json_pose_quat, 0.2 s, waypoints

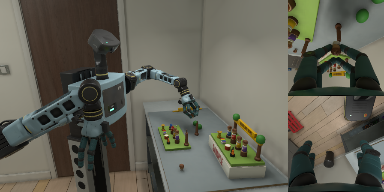R 279 -370 270, 0 0 -100, 0 100 0, 112, tips 19 -66 131, 19 66 131, -19 66 131, -19 -66 131. L 466 336 148, 48 -29 -83, 54 84 1, 12, tips 19 14 130, 19 -15 131, -19 -5 128, -19 6 128. Base. Camera 675 -825 652, -41 86 -30, 91 41 -5
{"right": {"position": [0.279, -0.370, 0.270], "rotation": [0.002, 0.000, -1.000, -0.001], "gripper": 0.112, "thumb": [0.019, -0.066, 0.131], "index": [0.019, 0.066, 0.131], "middle": [-0.019, 0.066, 0.131], "ring": [-0.019, -0.066, 0.131]}, "left": {"position": [0.466, 0.336, 0.148], "rotation": [0.284, 0.271, 0.917, -0.076], "gripper": 0.012, "thumb": [0.019, 0.014, 0.130], "index": [0.019, -0.015, 0.131], "middle": [-0.019, -0.005, 0.128], "ring": [-0.019, 0.006, 0.128]}, "base": [0.000, 0.000, 0.000]}

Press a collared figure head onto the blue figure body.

{"right": {"rotation": [0.001, 0.000, -1.000, 0.000]}, "left": {"position": [0.387, 0.320, 0.134], "rotation": [0.264, 0.406, 0.866, -0.122], "gripper": 0.000, "thumb": [0.019, 0.000, 0.125], "index": [0.019, 0.008, 0.120], "middle": [-0.019, 0.008, 0.121], "ring": [-0.019, -0.007, 0.120]}}
